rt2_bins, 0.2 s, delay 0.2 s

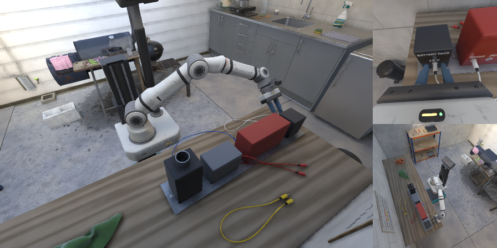R 437 665 983, 76 0 -65, 0 -100 0, 32. Base. Camera 817 -99 1596, -64 34 -69, 50 86 -4

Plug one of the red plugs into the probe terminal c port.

0 142 115 149 139 112 165 182 128 128 128
